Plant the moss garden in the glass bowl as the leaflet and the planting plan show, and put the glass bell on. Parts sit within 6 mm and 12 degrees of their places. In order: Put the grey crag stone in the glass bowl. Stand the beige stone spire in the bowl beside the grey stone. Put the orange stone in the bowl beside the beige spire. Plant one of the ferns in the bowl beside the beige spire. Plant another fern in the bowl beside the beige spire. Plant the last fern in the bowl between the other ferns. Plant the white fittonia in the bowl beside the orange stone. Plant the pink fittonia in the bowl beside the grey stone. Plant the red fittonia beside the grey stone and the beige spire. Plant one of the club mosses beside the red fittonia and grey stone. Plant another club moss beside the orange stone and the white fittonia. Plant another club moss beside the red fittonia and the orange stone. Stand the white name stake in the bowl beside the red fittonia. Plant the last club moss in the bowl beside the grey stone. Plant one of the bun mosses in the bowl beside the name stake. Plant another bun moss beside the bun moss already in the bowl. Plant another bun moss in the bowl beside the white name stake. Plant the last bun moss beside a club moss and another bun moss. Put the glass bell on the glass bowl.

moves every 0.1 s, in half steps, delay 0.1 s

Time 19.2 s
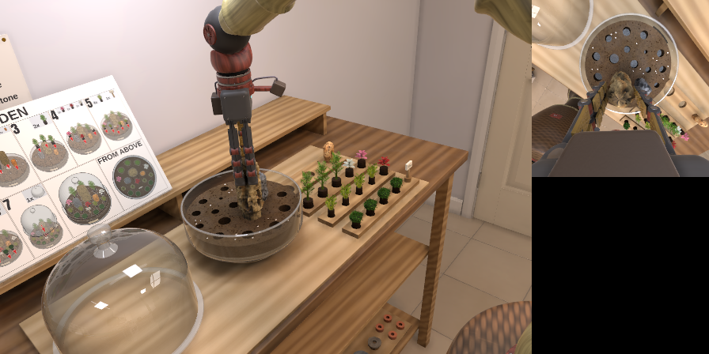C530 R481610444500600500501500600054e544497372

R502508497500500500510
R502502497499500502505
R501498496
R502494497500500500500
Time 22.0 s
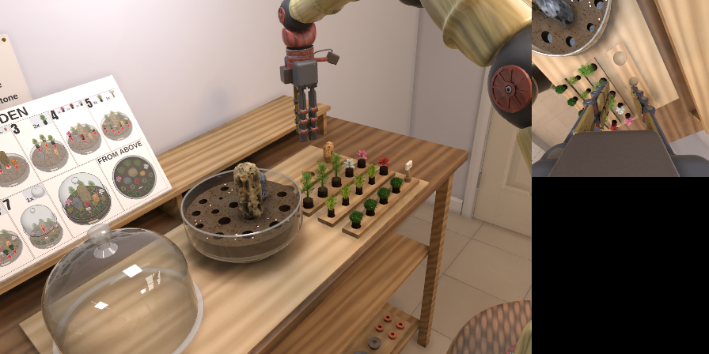C530 R519617504500600499470501595043e554520409

R559550591504486501500
R554548585503488500500
R548546573503488500500
R537536555503490500500
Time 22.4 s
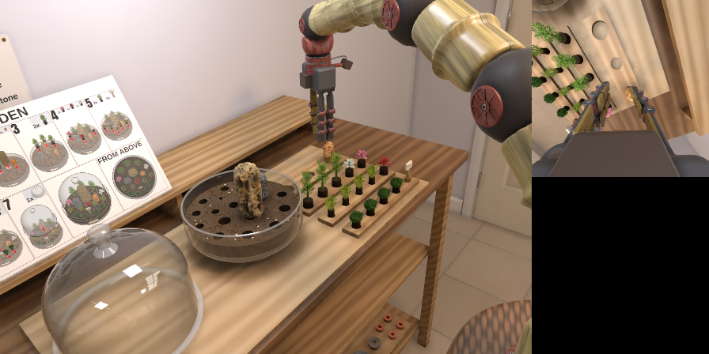C530 R530628522500600499461501592043e558538422

R525526536503492500500
R516518519
R508512509502496501500
R503506502502498501500
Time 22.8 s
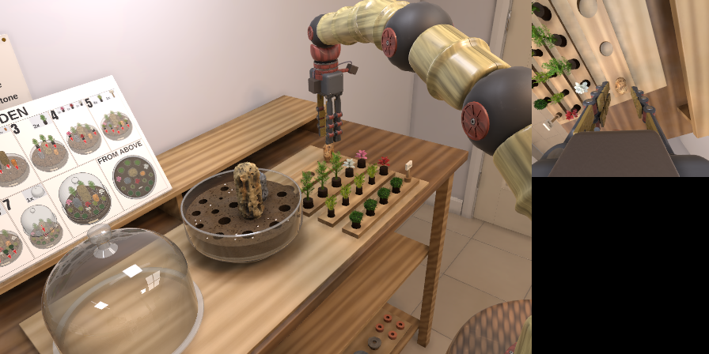C530 R534634528500600499457501590043e559547427

hold
hold
hold
hold
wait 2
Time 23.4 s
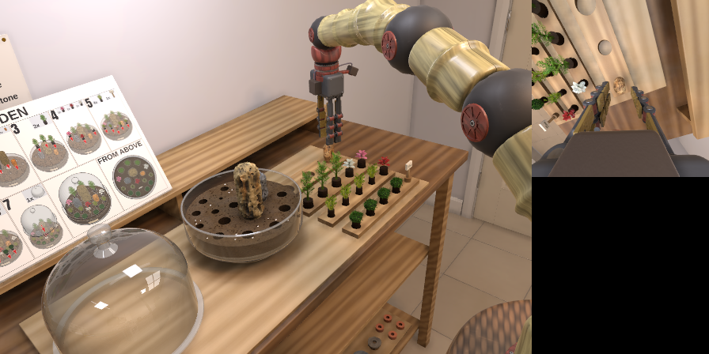C530 R534634529500600500457500590043e559548427

R502494494
hold
hold
hold
R502506494
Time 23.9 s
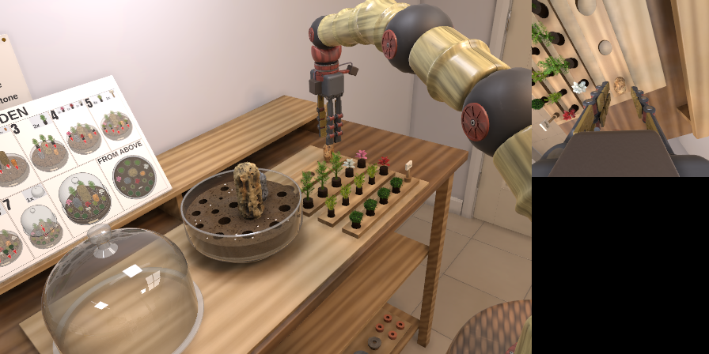C530 R534634528500600500457500590043e559547427

R503516492
R503528492
R502534497
R502534497
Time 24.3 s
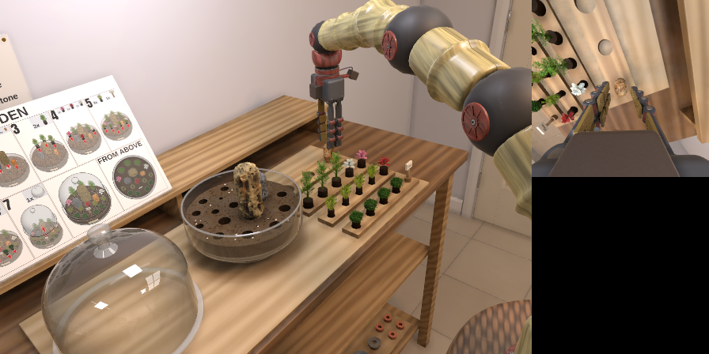C530 R535639528500600500457500590043e559549428

R501526496
R501518496
R502514494502500501478
hold
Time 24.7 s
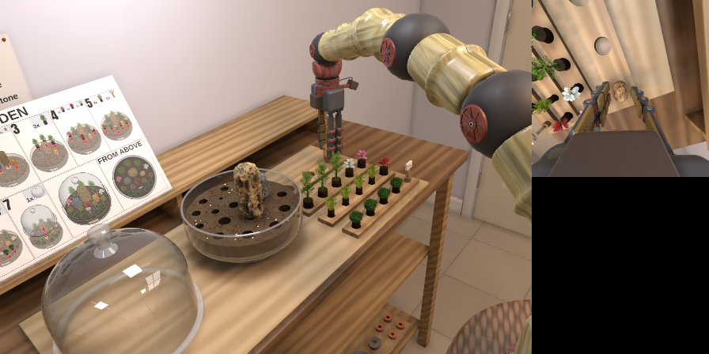C530 R535645528500600500457500590043e559551428

R502498497
hold
hold
hold
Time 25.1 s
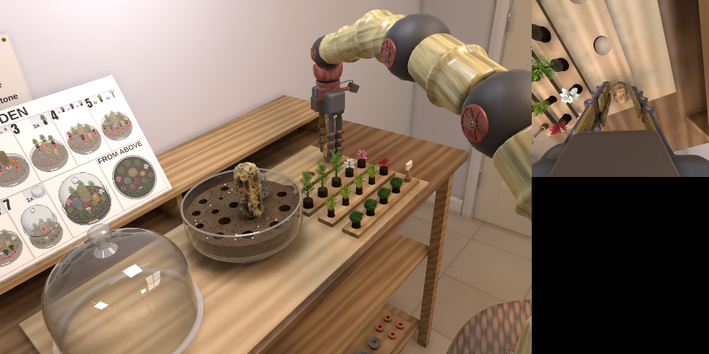C530 R535646528499600500457500590034e559551428

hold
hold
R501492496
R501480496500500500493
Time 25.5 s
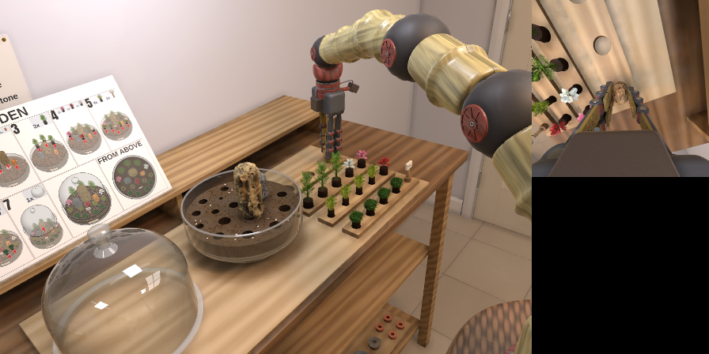C530 R535646528499600500457500590028e559551428

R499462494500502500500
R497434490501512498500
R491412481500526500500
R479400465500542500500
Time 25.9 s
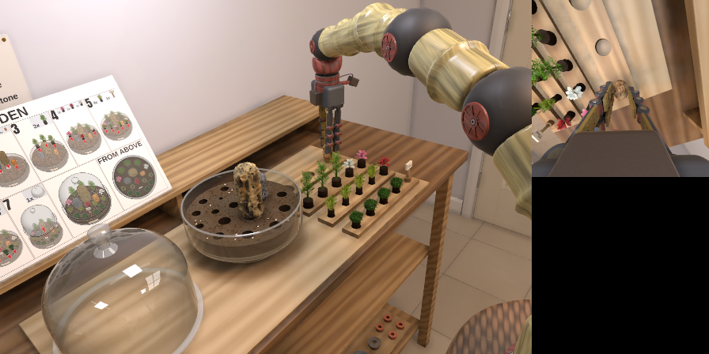C530 R534637527500600501462499593029e559543425

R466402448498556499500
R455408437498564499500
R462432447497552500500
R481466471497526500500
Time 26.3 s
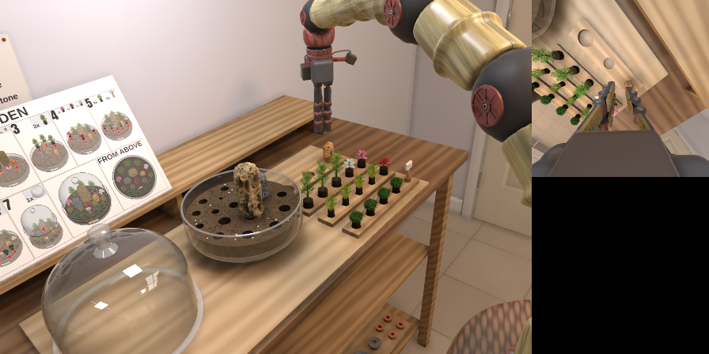C530 R526617517500600501502499600021e556528416

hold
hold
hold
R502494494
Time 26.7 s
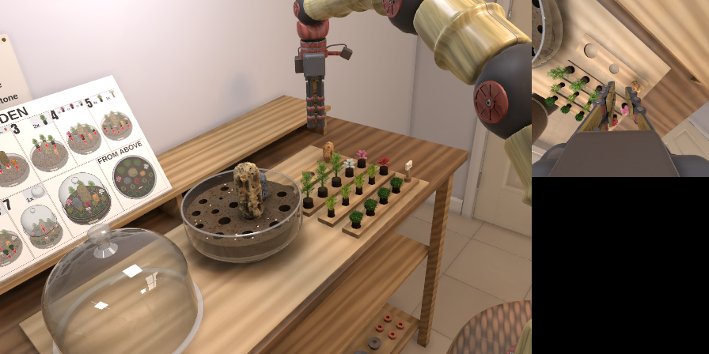C530 R525616516500600500508500600021e556528416

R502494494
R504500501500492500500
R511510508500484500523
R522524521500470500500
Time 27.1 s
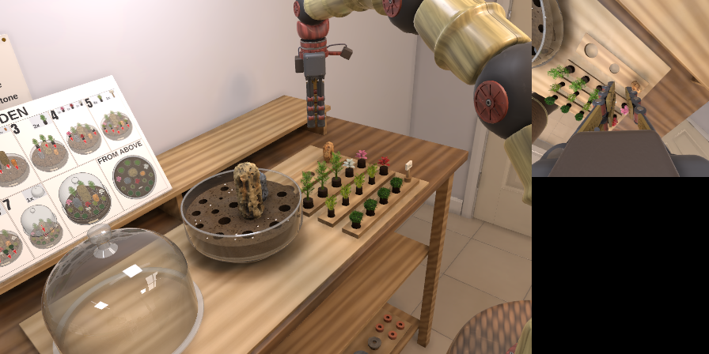C530 R525616516500600500504500600021e556530417

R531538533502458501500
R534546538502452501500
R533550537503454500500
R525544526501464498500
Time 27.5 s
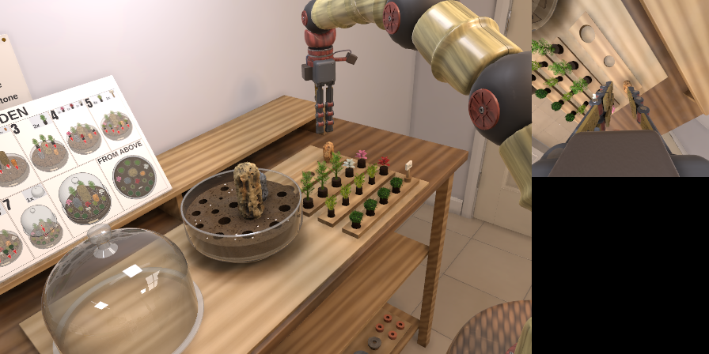C530 R531624523500600500479500598033e558537422

R518534516502474501500
R510522507502484501500
R506516502503490500500
R502508497
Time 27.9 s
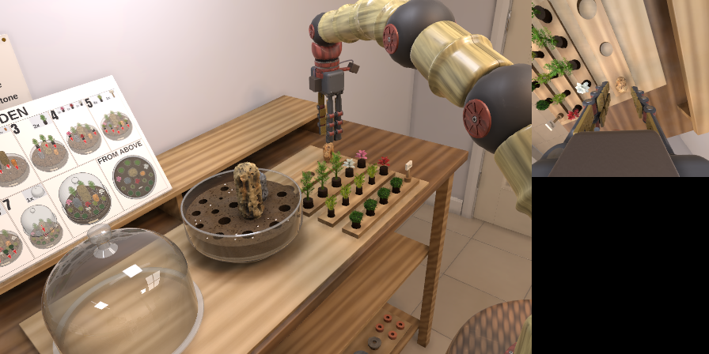C530 R535633528500600500458500591044e560546426

hold
hold
hold
R501506498
